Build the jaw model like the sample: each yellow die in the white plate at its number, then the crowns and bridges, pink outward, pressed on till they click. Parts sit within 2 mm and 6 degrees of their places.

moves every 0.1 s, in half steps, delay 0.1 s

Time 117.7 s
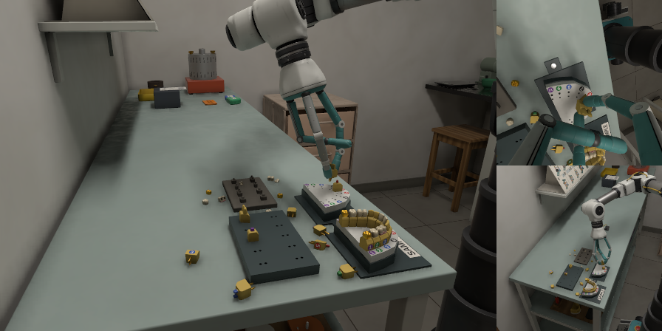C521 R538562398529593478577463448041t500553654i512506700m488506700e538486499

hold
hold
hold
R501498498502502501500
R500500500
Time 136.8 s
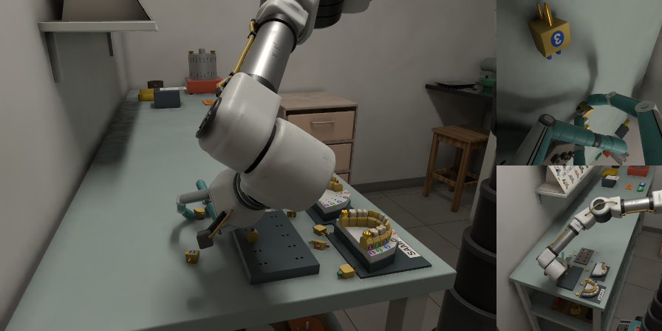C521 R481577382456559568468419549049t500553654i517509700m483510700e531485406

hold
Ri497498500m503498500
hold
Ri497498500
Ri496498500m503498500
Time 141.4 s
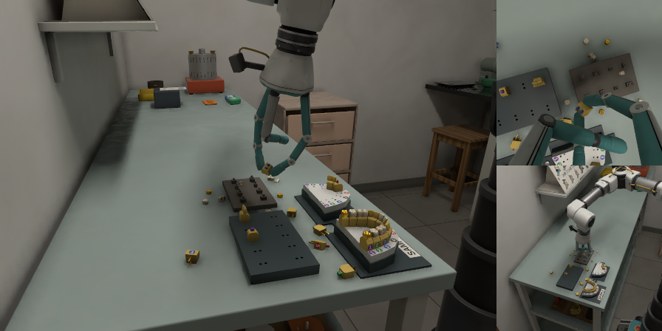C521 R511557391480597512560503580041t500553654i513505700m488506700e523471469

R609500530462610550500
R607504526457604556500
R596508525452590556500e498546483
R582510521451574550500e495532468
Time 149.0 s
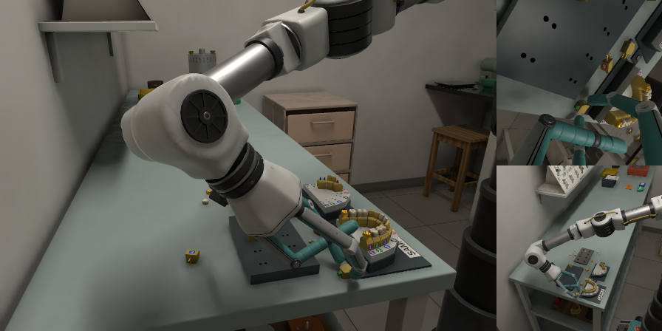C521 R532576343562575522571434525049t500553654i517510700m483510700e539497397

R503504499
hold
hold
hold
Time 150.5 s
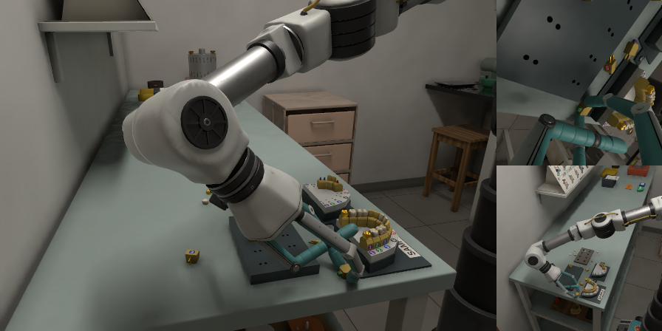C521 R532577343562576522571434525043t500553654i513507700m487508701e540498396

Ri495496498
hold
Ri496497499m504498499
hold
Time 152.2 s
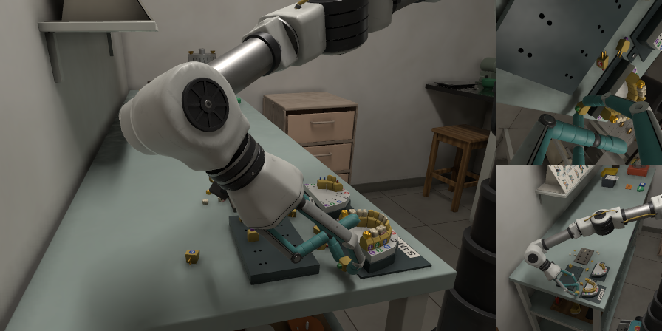C521 R532573343561576522571435525042t500553654i512505700m487506700e537495398

hold
hold
hold
hold
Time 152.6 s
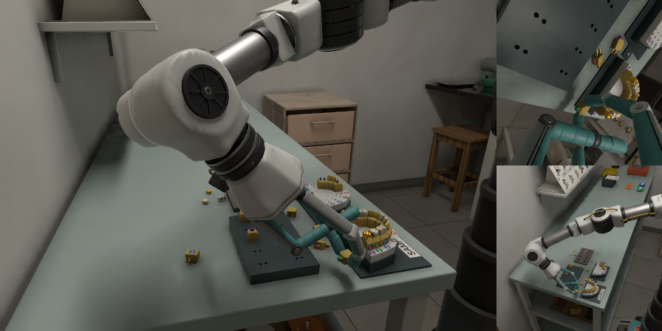C521 R532571343562576522571435525042t500553654i512505700m487506700e536494399

hold
hold
R504500500
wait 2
R506480506500500504500
R506464513500500509500
R506448529497502521500
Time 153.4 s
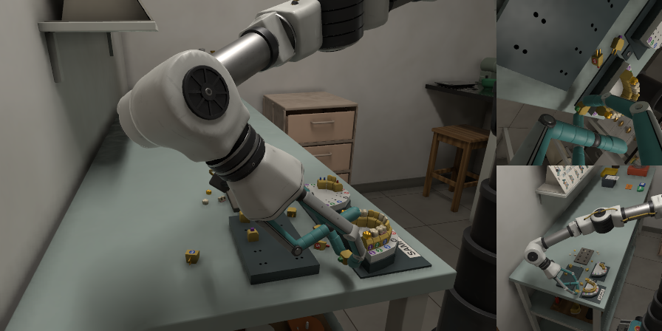C521 R532571343561576522572435525042t500553654i512505700m487506700e536494400

R510446543497504533500
R511444557496506544500
R516448569494508554500
R521452581492510562500
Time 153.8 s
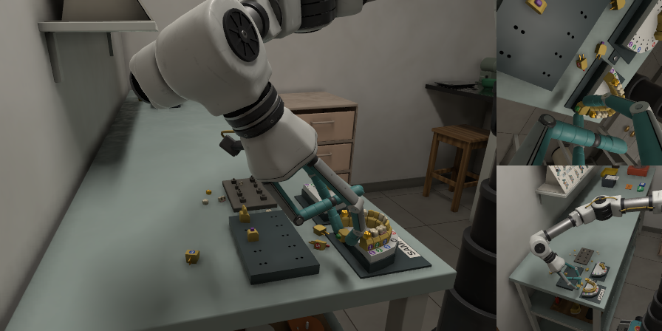C521 R532564349550584520581446525042t500553654i512505700m487506700e527486416

R525460593490510570500
R528466604488512578500
R531472612484514585500
R533480620481516593500
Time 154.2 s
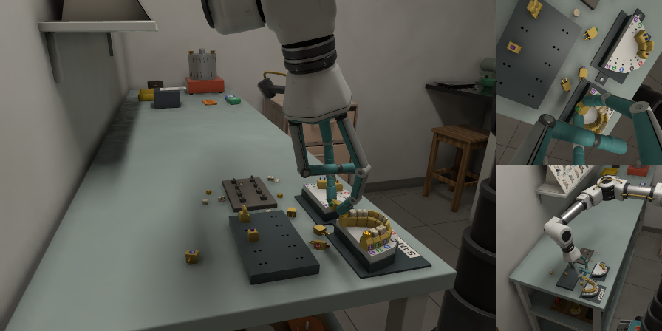C521 R532559362517597515596480521042t500553654i512505700m487506700e520471439

R535490628478516596500
R534502630476516599500
R532510626473514595500
R526516612473512588500
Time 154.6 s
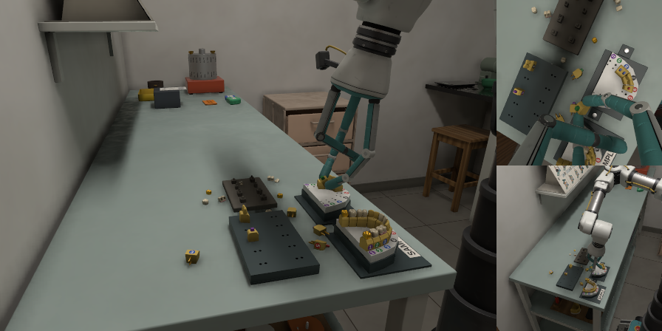C521 R532557381468595505594531513042t500553654i512505700m487506700e521457452

R520518590475508573500e497550441
R516522564478506554500e496564442
R513522542485504538500e498562451
R509518524492504523500e497546468
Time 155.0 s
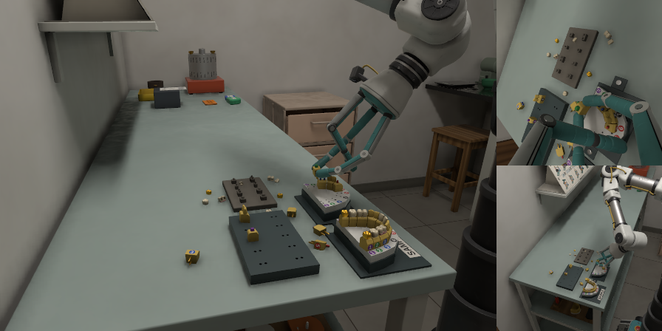C521 R533559396432574496574568501042t500553654i512505700m487506700e520462446

hold
hold
hold
R503498499500500500500
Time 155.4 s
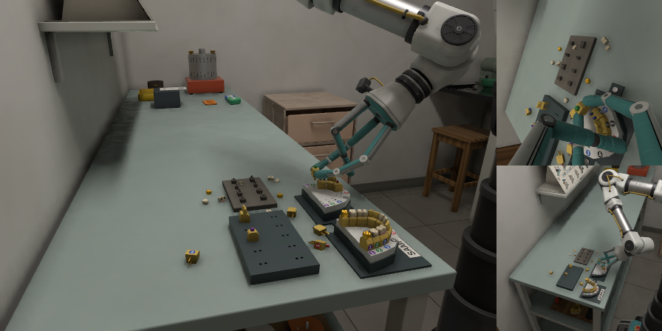C521 R533561399426566495567575498042t500553654i512505700m487506700e520467441

hold
hold
R502500497
R500502496
R500506496499502502500
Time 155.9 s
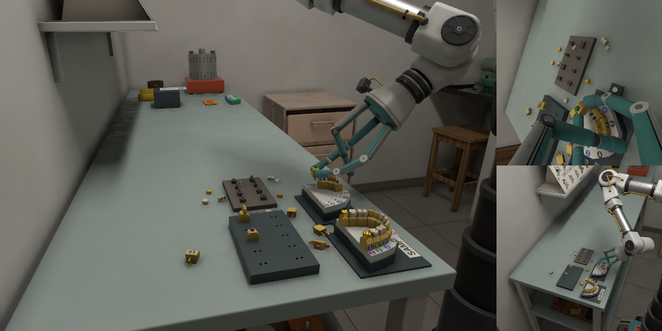C521 R533561399426567495567574498042t500553654i512505700m487506700e520467441

R499512497
R501514498
R503514499500500500500
R505512499
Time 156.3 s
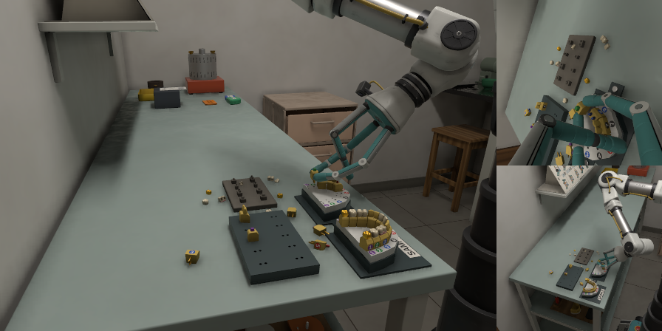C521 R533562399425566495566575497042t500553654i512505700m487506700e520469441

R505510499
R504510498
R504510498
hold
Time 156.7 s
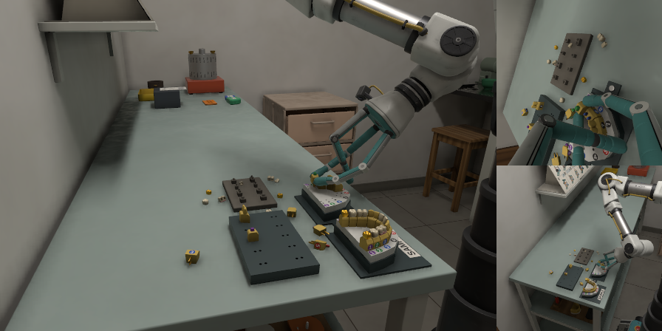C521 R533564399425566495566575497042t500553654i512505700m487506700e520471440

R503504499
hold
hold
hold
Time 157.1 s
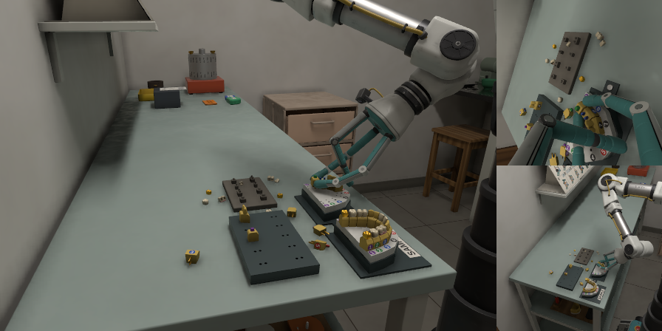C521 R533566399425566495566575497042t500553654i512505700m487506700e520472440

hold
hold
R502498497
hold
hold
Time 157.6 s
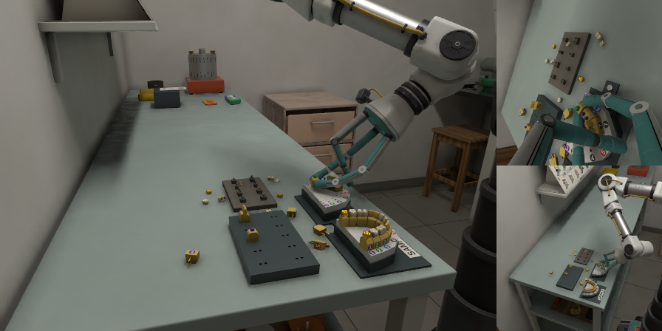C521 R533566399425566495566575497042t500553654i512505700m487506700e520472440

Ri503502499m497502499
Ri502501499m498501499
Ri503502499m497501499
Ri503502500m497502500
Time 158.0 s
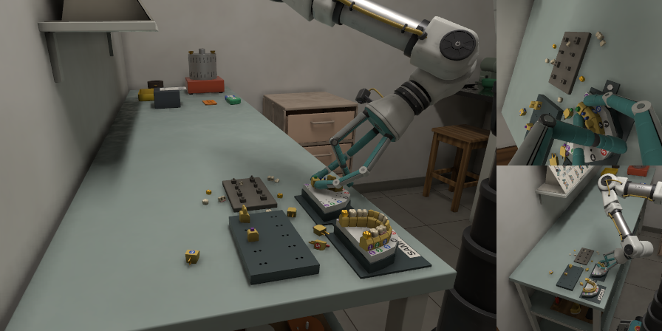C521 R533566399425566495566575497044t500553654i514506699m485507699e520472440

R501498498i503503501
hold
Rm500501500
Ri500501500
hold
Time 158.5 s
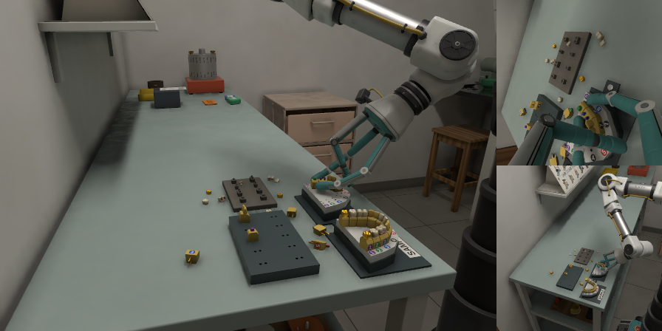C521 R533566399425566495566575497049t500553654i517510700m483510699e520472440

hold
R503492499
R503488499
R504482498
R504476498
R504470498
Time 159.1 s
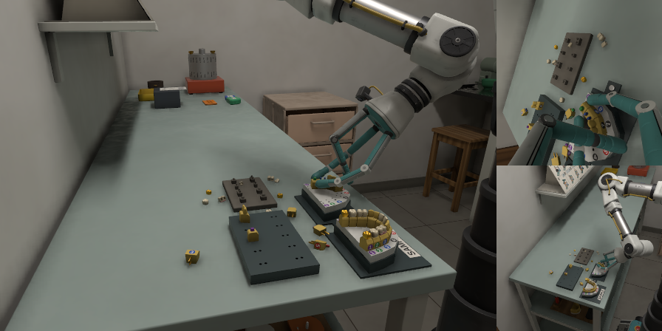C521 R533564399425566495566575497049t500553654i517510700m483510699e520471441

R499468497499500497500e500464516
R489468491490506485500
R473468482479512468500
R453472469468524447500
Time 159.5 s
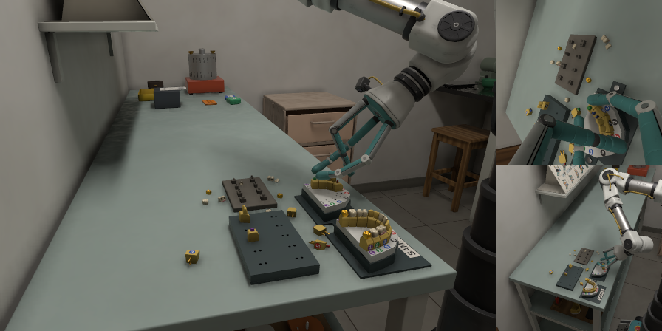C521 R533560398428569494569572494049t500553654i517510700m483510699e520467443

R437474457458534432500e535434702
R423476445456546424500
R413478434457558422500
R403482424461568427500
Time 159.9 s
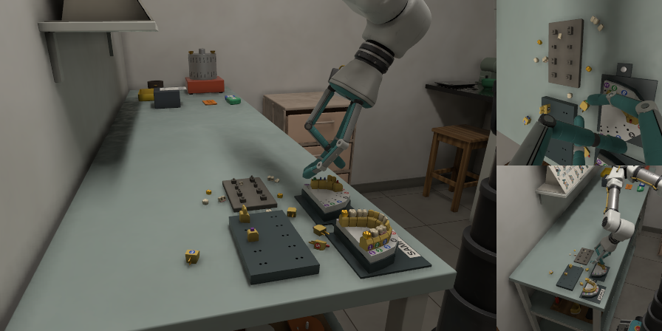C521 R525558393453588491585542469049t500553654i517510700m483510699e523457469

R395488417464578434500
R394494416466584446500e494550494
R395502417465590460500e490548481
R400508420458590469500
